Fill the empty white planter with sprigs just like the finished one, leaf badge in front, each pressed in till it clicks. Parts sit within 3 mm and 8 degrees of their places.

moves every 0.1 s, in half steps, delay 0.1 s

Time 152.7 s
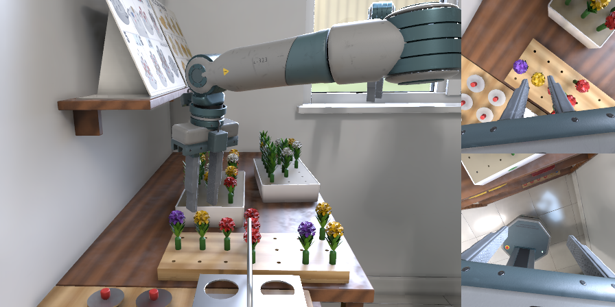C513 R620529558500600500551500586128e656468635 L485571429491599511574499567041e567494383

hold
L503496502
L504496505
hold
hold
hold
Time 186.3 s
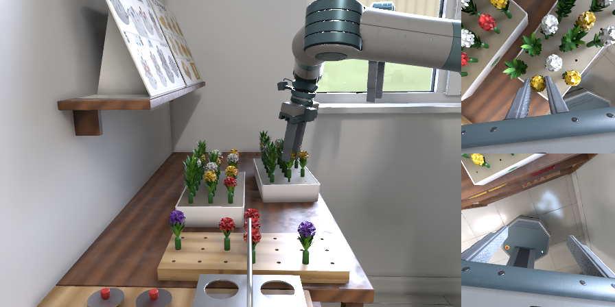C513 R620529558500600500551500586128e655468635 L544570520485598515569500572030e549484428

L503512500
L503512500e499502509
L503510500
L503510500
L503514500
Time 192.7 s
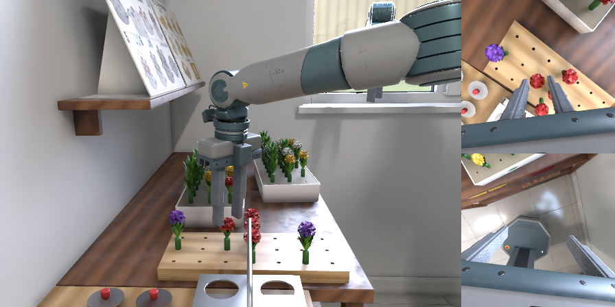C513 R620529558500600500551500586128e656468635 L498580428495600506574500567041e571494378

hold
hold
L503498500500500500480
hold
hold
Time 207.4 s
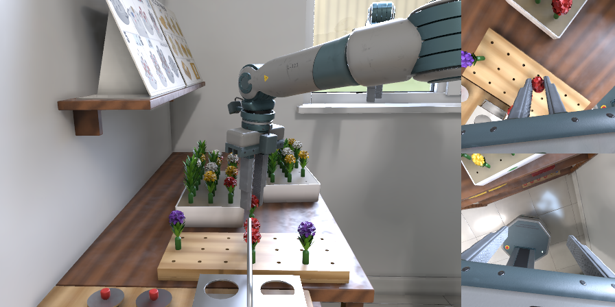C513 R620529558500600500550500586128e655468635 L511573441494600507575500567025e573493376

L522388555498498499500e480462527
L532404585e468458544
L538424604e462454556
L544448619
L545462625
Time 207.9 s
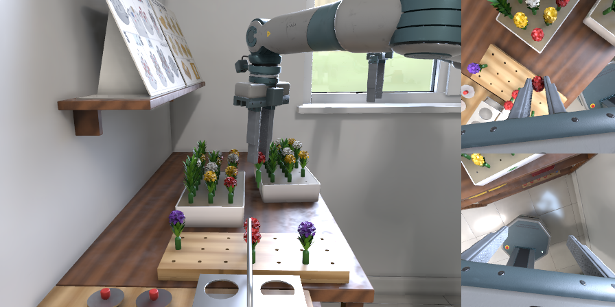C513 R620529558500600500551500586128e655468635 L516552457494600506574500567025e570485381

L549472630500498500500
L549476630e455468586
L549476630e456466594
L549476630503498500500e460464599
L549476630e463466604
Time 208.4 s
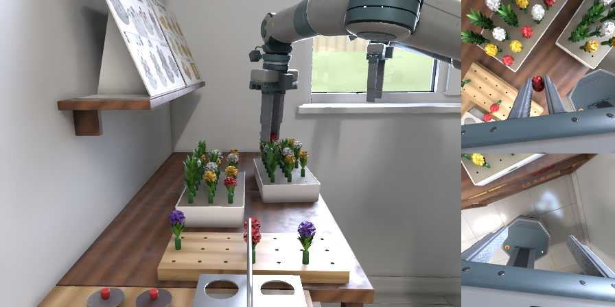C513 R620529558500600500550500586128e655468635 L526546485494600506573501568025e560477399

L547476629501496498500
L547476629
L547476629
L549476630502498501500e483470621
L549476630
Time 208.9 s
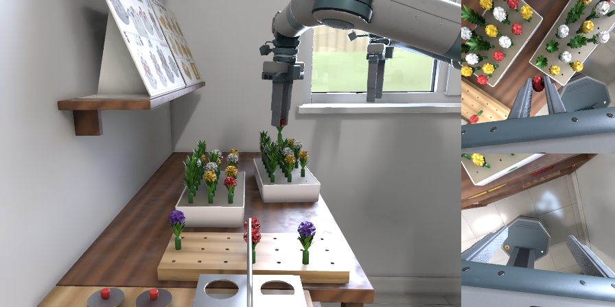C513 R620529558500600500551500586128e655468635 L536542514495600505572500570025e552470423

L547474629502498501500
L547476629502498501500
L547478629e507482629
L547478629502498501500e515482632
L547482629502498501500e521488631
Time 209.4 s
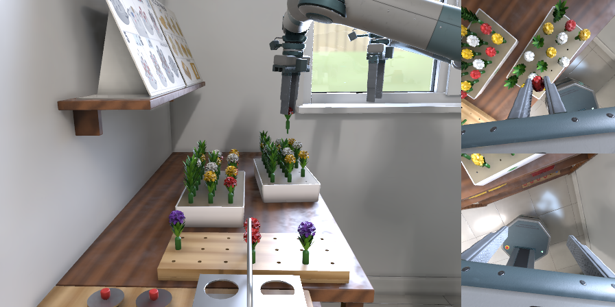C513 R620529558500600500551500586128e655468635 L546537543494600506571500571025e551464451

L548494627e524498629
L544522619502498501500e525516622
L538552604e521534610
L527590572e508558580
L516612539e498566550
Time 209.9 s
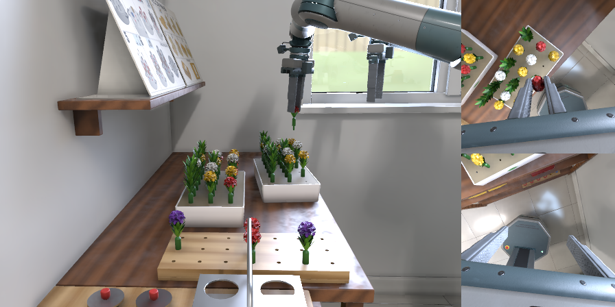C513 R620529559500600500551500586128e655468635 L556541570494600505569501572025e557464479

L508620513e490572525
L503610500e489564515
L502588497e492556511
L501564498e496540509
L503534500
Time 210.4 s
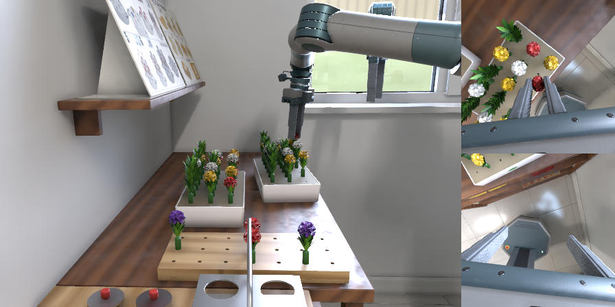C513 R620529559500600500550500586128e655468635 L557565573494600506569500572025e555478486

L501514498
hold
hold
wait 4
L501498496
hold
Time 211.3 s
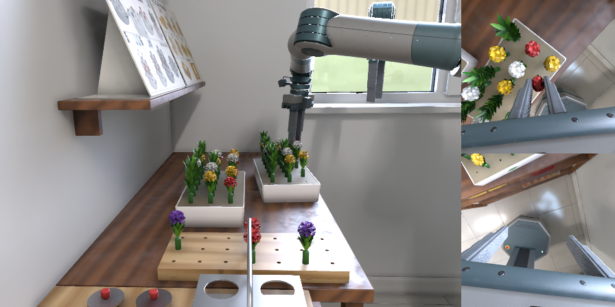C513 R620529559500600500551500586128e655468635 L557568573494600506569500572025e555480486

hold
hold
hold
L501502498
L498508499
L498512499
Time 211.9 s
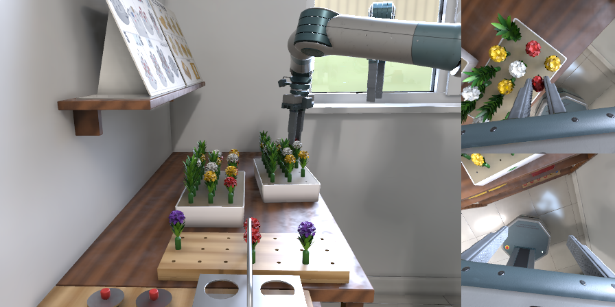C513 R620529559500600500551500586128e655468635 L557569573494600506569500572025e555480486

L498512499
L501512498
L501512498
L501512498
L501512498
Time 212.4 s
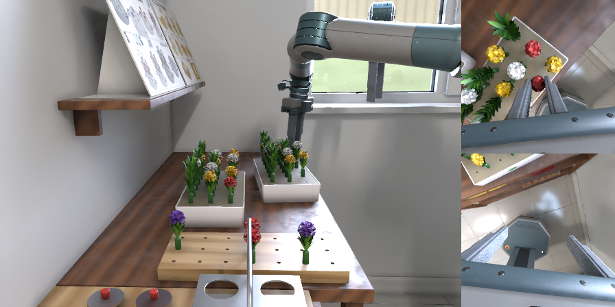C513 R620529559500600500551500586128e655468635 L556571573494600506570500572028e555482486

L500514500500500500492
L500514500
L501512498
L501512498
L501512498
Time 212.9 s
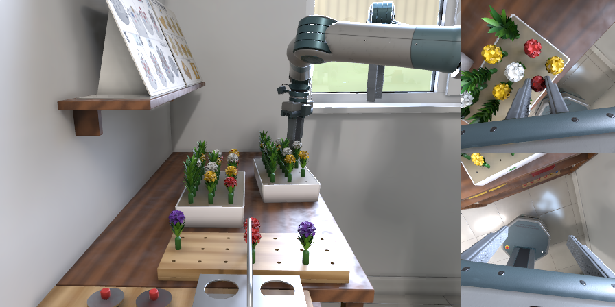C513 R620529559500600500551500586128e655468635 L556575573494600505570500572030e555485487

L501516498
L501520498
L501524498
L501530498
L498532499
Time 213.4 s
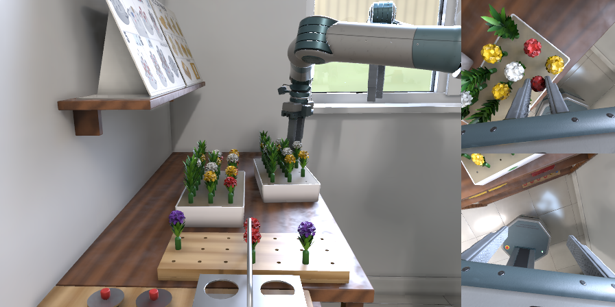C513 R620529558500600500550500586128e655468635 L556575573493600506569500572030e555485487

L500500500
hold
hold
hold
hold
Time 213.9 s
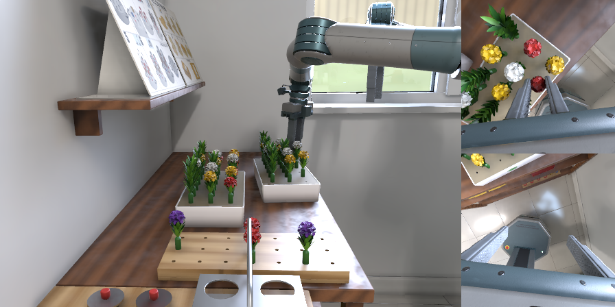C513 R620529559500600500551500586128e655468635 L556575573494600506569500572030e555486487

hold
L500496500500500500511
L500494500
L501494498
L502490497
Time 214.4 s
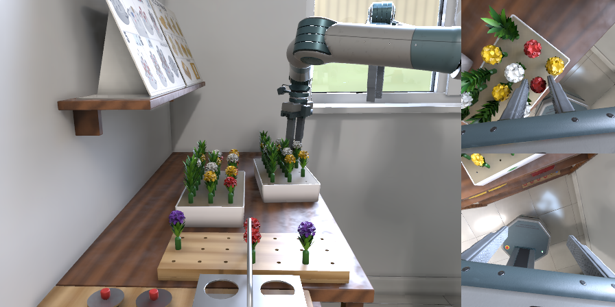C513 R620529559500600500551500586128e655468635 L556575573494600506569500572041e555485487

L502472497
L501450496
L499424492
L495408479e500446476
L487406453
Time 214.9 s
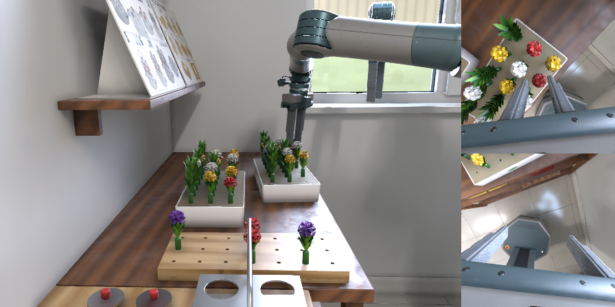C513 R620529559500600500550500586128e655468635 L556566572494600506570500572041e555481485

L477416423
L468444398
L463468384
L462490376498502499500e479498383
L462500376e484500382
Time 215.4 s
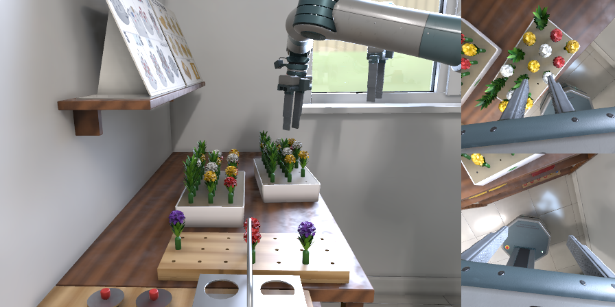C513 R620529558500600500550500586128e655468635 L550552553494600506570500572041e551472467

L465506375500502500500e490504381
L465508375e494512382
L462506376498502499500e500514381
L462506376498502499500e505516388
L462506376e511518387
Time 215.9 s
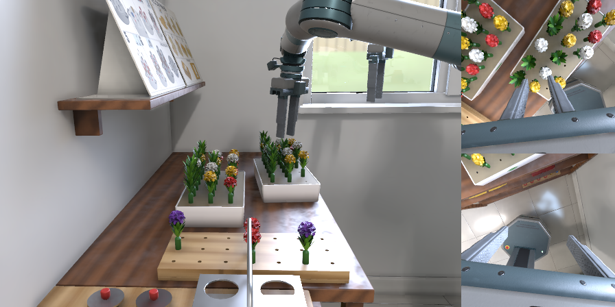C513 R620529558500600500551500586128e655468635 L541553526494600507571500571041e549473440

L464508377e516522390
L464508377500502500500e523522388
L464508377e527522396
L464506377499504502500e530522401
L464506377e534522406
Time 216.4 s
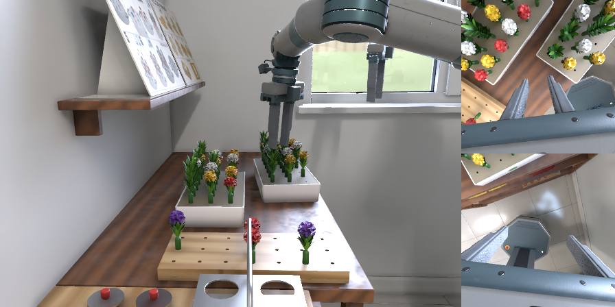C513 R620529558500600500551500586128e655468635 L532555498494600507572499570041e554477413

L464506377
L464506377498502499500
L462506378
L462506378
L464506377499502502500
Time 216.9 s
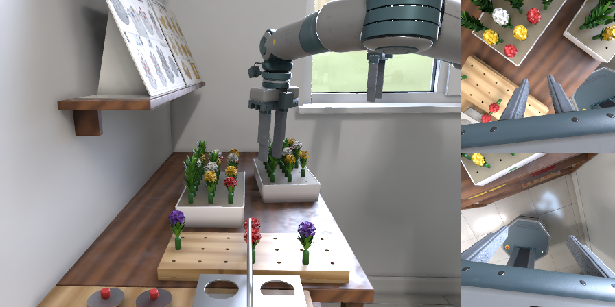C513 R620529558500600500551500586128e655468635 L523557470495600507573499568041e563483391

L464506377e546522434
L464506377e546516440
L462508378
L466516381
L468528388497502500500
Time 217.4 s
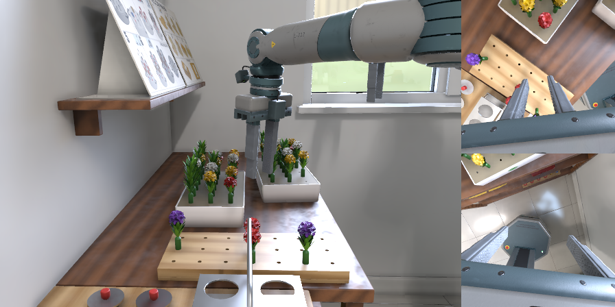C513 R620529558500600500551500586128e656468635 L515559443494600507574499568041e574488375

L476550413
L484562444
L492548474
L497524490
hold
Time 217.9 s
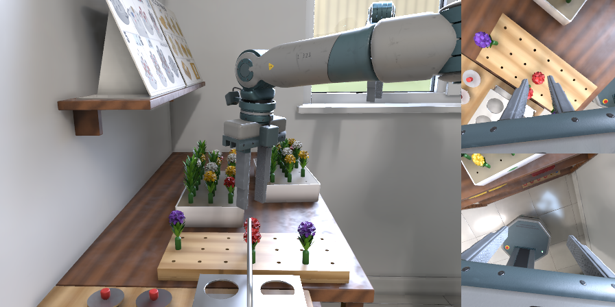C513 R620529558500600500551500586128e656468635 L510570428495600506574500567041e579493370

hold
hold
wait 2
L503496502
L505496504
hold
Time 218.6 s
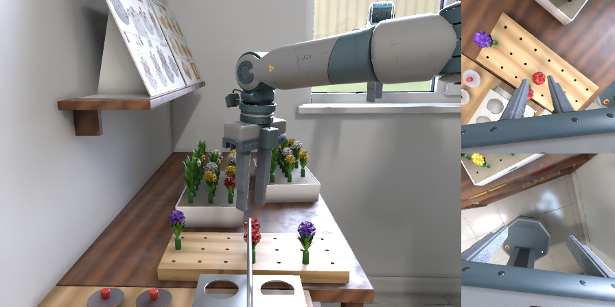C513 R620529558500600500551500586128e656468635 L510570428494600506574500567041e579493369

hold
hold
L503536500
L503572500
L504580498
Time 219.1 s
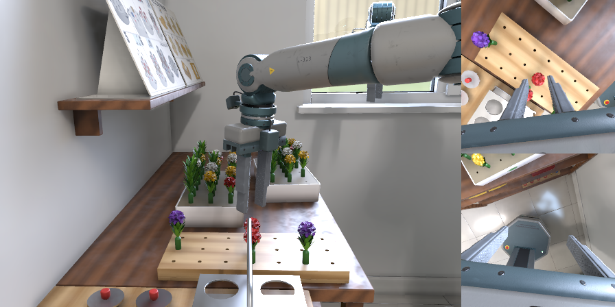C513 R620529558500600500551500586128e656468635 L510574428494600506574500567041e579494370

L503556500e490506510
L503524500502500501500e492500507
Le496496505
hold
L502498501500500500481
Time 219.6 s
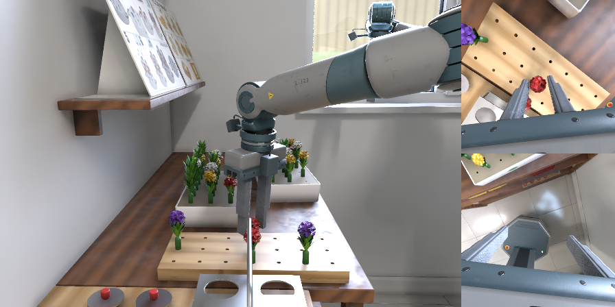C513 R620529558500600500550500586128e656468635 L510583428494600506574500567041e578495371

L502498501
hold
hold
hold
hold
L504472501500500500495
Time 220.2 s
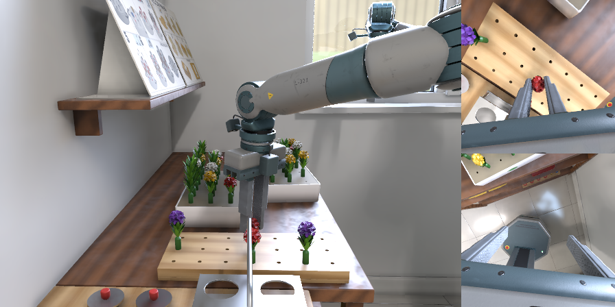C513 R620529558500600500551500586128e656468635 L510583428495600506574500567026e578495371

L505444506
L513424527
L524424552
L536436583500498500500
L544450606
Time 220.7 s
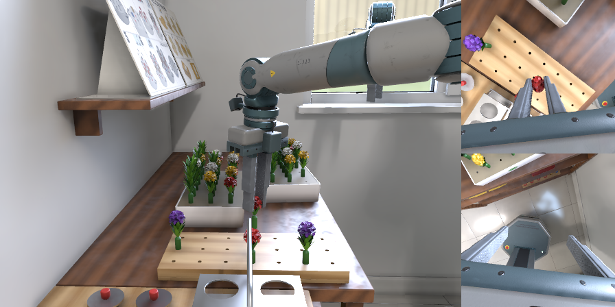C513 R620529558500600500551500586128e656468635 L513571433494600506574500567025e578493370

L548458617500498500500e459474547
L550462621e455470554
L550464621e454468560
L550464621500498500500e451466571
L550462621e451464578
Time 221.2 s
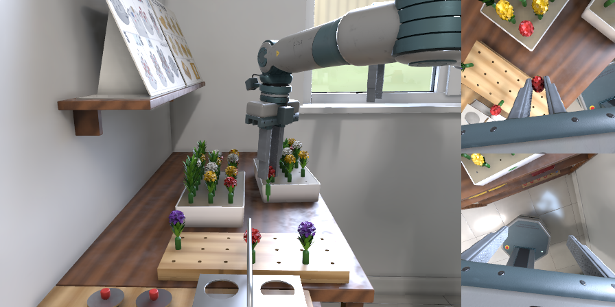C513 R620529558500600500550500586128e655468635 L523563459494600506573500568025e570488380

L550462621501496498500e451462583
L550462621
L550462621503498500500
L550464621502498501500
L552464622
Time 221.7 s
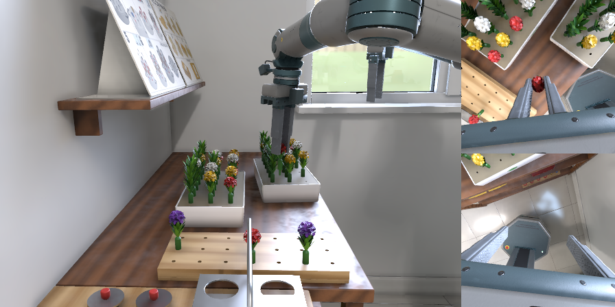C513 R620529558500600500550500586128e655468635 L533555486494600506572500570025e560479398

L552464622500496500500e466462611
L550464621e472458616
L549464620
L550464621503498500500
L550464621
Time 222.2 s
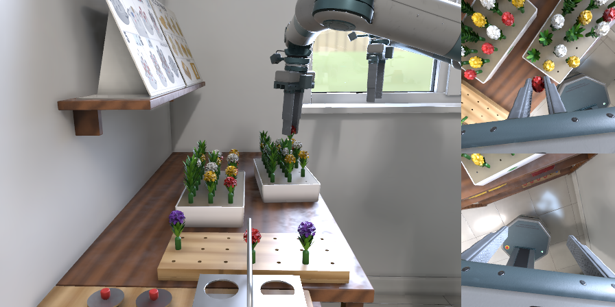C513 R620529558500600500551500586128e655468635 L544547513494600505570501571025e552471422

L550468621e495472622
L550484621500498500500e498478628
L550506618e501492627
L541548597e498522608
L530582571e494546582
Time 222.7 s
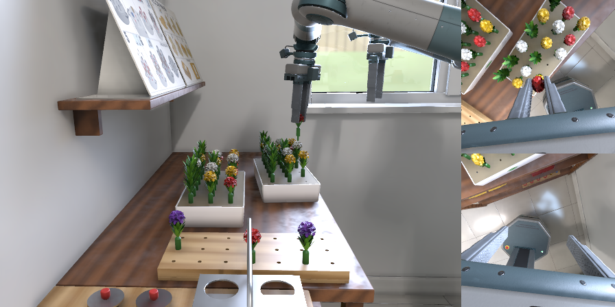C513 R620529558500600500550500586128e655468635 L554544540494600505569500572025e551465450

L516604536e491558550
L507602515
L503584500
L502562497
L502534497
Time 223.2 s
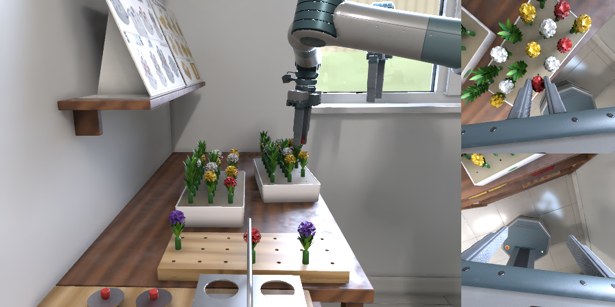C513 R620529558500600500550500586128e655468635 L557565547494600506569500572026e549476462

hold
L503502500
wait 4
L501498498
L500498497
hold
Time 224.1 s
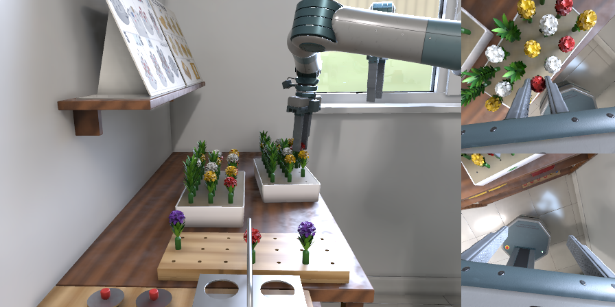C513 R620529559500600500551500586128e655468635 L557568547494600506569500572030e549479462

hold
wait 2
L504502498
L505506496
L504510495
L504512495
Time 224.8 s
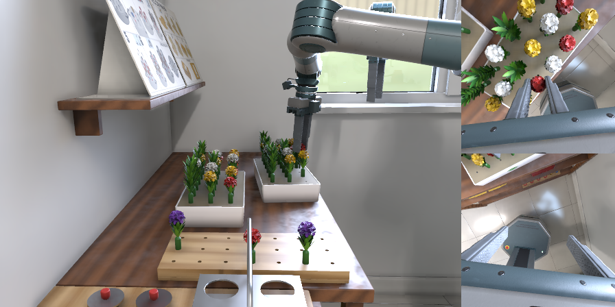C513 R620529559500600500551500586128e655468635 L557569547494600506569500572030e549479462

L502512497
L501512498
L501512498
L501512498
L503514500
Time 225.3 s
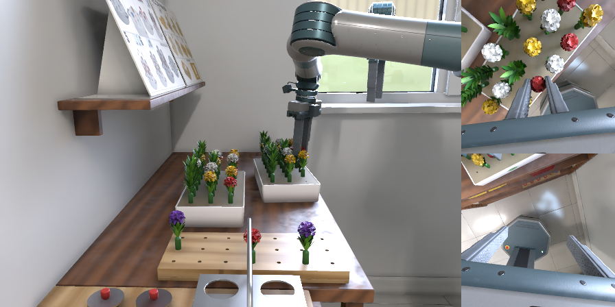C513 R620529559500600500551500586128e655468635 L557572546494600506569500572030e549481462

L503512500
L501512498
L501512498
L501512498
L501512498
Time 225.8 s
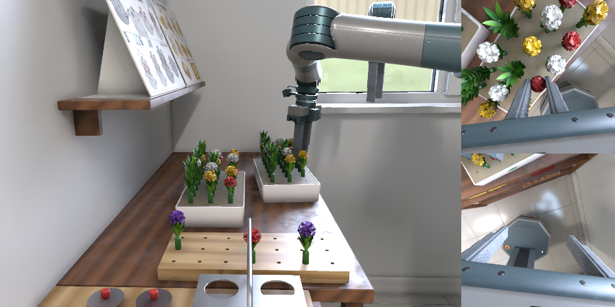C513 R620529559500600500551500586128e655468635 L557575546494600506569500572030e548483462

L503512500e500506507
L503518500e500508507
L503522500
L501528498
L502530497
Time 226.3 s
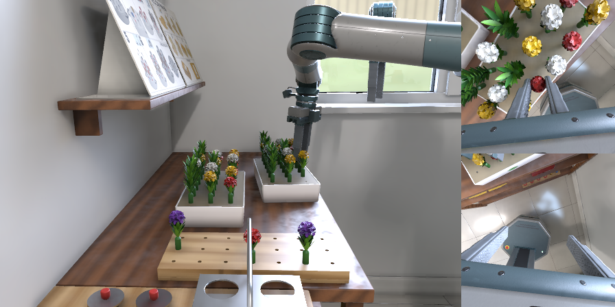C513 R620529558500600500550500586128e655468635 L557576546493600506569500572030e548483462

L500500500500500500500
L501498498
hold
hold
hold
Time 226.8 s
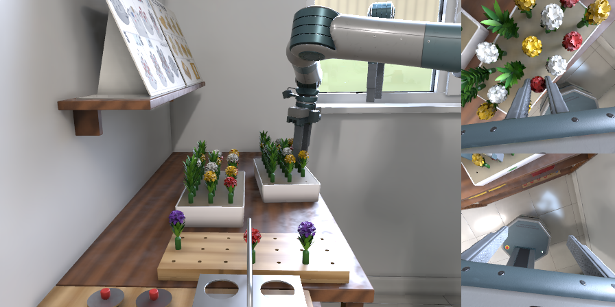C513 R620529559500600500551500586128e655468635 L557576546493600506569500572030e548483462

hold
L504496498498500499511
L504494498
L504492498
L503488500500500500500
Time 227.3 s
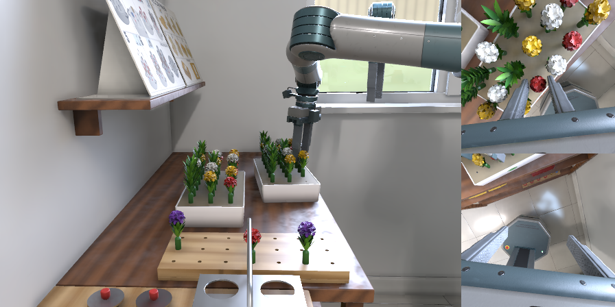C513 R620529559500600500551500586128e655468635 L557576546494600506569500572041e548483462

L503472500
L501448496
L497422488
L492408470e504452461
L480416439e504452431
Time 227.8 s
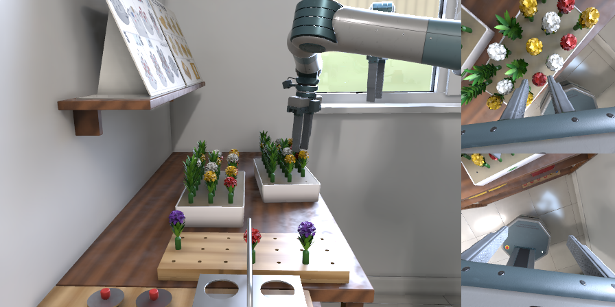C513 R620529559500600500550500586128e655468635 L557566545494600506569500572041e549479460

L468434408500500500500
L460464385502500501500
L458486375502502501500
L456500371502502501500e511512367
L456506371500502503500
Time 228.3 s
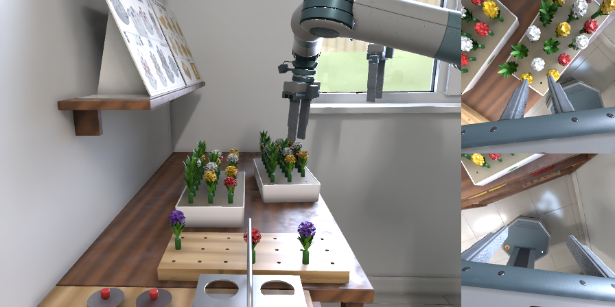C513 R620529558500600500551500586128e655468635 L549556523493599508569499572041e549473438

L456506374502502504500
L457508372
L457508372502502504500
L457508372e543528383
L456508374502502504500e550528388
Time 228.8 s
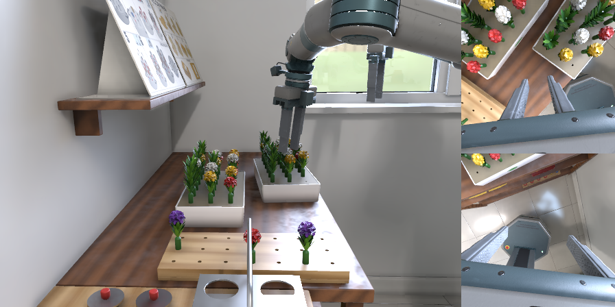C513 R620529558500600500551500586128e655468635 L539558495491599510571500571041e556478407

L456506374502504504500e555526394
L456506374502504504500
L456506374502502504500
L456506374502502504500
L456508374502502504500
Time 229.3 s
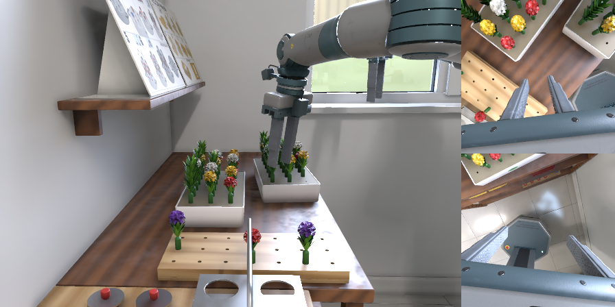C513 R620529558500600500551500586128e655468635 L528560466489599513572499569041e569485382

L459508373
L457506372500502503500
L456506374500502503500
L456506374502502504500
L458510375
